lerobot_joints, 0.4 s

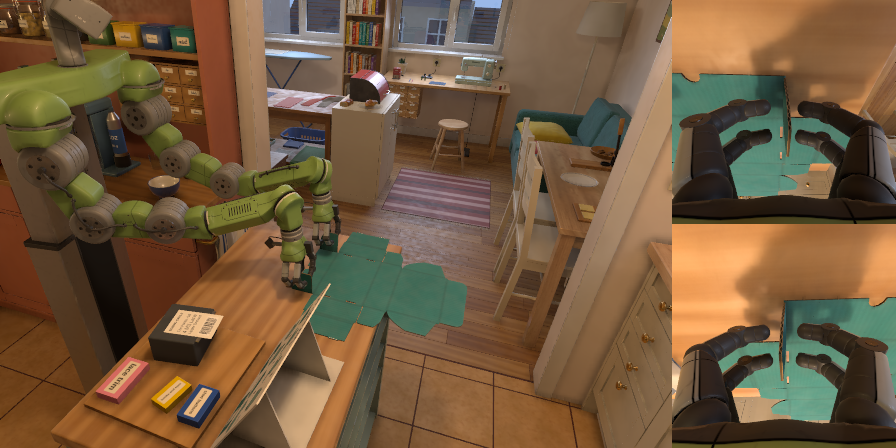R joints -15 21 53 31 36 -118 -26, 644 -65 39, 17 -3 -98, 16 99 0, 26, tips 18 -21 130, 18 21 131, -18 21 131, -18 -21 131. L joints -3 34 25 52 45 -125 -52, 681 159 38, 17 -3 -98, 16 99 0, 26, tips 18 21 130, 18 -21 130, -18 -21 130, -18 21 130. Torso joints 724. Base. Camera 883 -1008 808, -13 85 -51, 98 17 3
{"right_j1.pos": -15.0, "right_j2.pos": 20.9, "right_j3.pos": 53.2, "right_j4.pos": 31.4, "right_j5.pos": 35.9, "right_j6.pos": -118.3, "right_j7.pos": -26.3, "right_grip.pos": 21, "right_thumb_x.pos": 18.1, "right_thumb_y.pos": -21.0, "right_thumb_z.pos": 130.4, "right_index_x.pos": 18.4, "right_index_y.pos": 21.2, "right_index_z.pos": 130.7, "right_middle_x.pos": -18.4, "right_middle_y.pos": 20.7, "right_middle_z.pos": 130.6, "right_ring_x.pos": -18.4, "right_ring_y.pos": -20.8, "right_ring_z.pos": 130.6, "left_j1.pos": -3.2, "left_j2.pos": 34.0, "left_j3.pos": 24.9, "left_j4.pos": 51.6, "left_j5.pos": 44.8, "left_j6.pos": -124.8, "left_j7.pos": -52.1, "left_grip.pos": 21, "left_thumb_x.pos": 18.0, "left_thumb_y.pos": 20.7, "left_thumb_z.pos": 130.2, "left_index_x.pos": 18.4, "left_index_y.pos": -21.2, "left_index_z.pos": 130.4, "left_middle_x.pos": -18.4, "left_middle_y.pos": -20.8, "left_middle_z.pos": 130.2, "left_ring_x.pos": -18.4, "left_ring_y.pos": 20.8, "left_ring_z.pos": 130.2, "t1.pos": 723.9, "forward.pos": 0.0, "left.pos": 0.0, "turn_left.pos": 0.0}

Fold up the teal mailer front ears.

{"right_j1.pos": -15.0, "right_j2.pos": 21.3, "right_j3.pos": 52.7, "right_j4.pos": 31.2, "right_j5.pos": 35.8, "right_j6.pos": -118.0, "right_j7.pos": -26.4, "right_grip.pos": 21, "right_thumb_x.pos": 18.1, "right_thumb_y.pos": -21.1, "right_thumb_z.pos": 130.1, "right_index_x.pos": 18.4, "right_index_y.pos": 21.4, "right_index_z.pos": 130.8, "right_middle_x.pos": -18.4, "right_middle_y.pos": 21.0, "right_middle_z.pos": 130.7, "right_ring_x.pos": -18.4, "right_ring_y.pos": -21.1, "right_ring_z.pos": 130.7, "left_j1.pos": -3.3, "left_j2.pos": 34.1, "left_j3.pos": 24.7, "left_j4.pos": 51.5, "left_j5.pos": 44.7, "left_j6.pos": -124.5, "left_j7.pos": -52.3, "left_grip.pos": 21, "left_thumb_x.pos": 18.1, "left_thumb_y.pos": 20.8, "left_thumb_z.pos": 130.2, "left_index_x.pos": 18.4, "left_index_y.pos": -21.5, "left_index_z.pos": 130.6, "left_middle_x.pos": -18.4, "left_middle_y.pos": -21.1, "left_middle_z.pos": 130.3, "left_ring_x.pos": -18.4, "left_ring_y.pos": 21.1, "left_ring_z.pos": 130.3, "t1.pos": 723.9, "forward.pos": 0.0, "left.pos": 0.1, "turn_left.pos": 0.0}
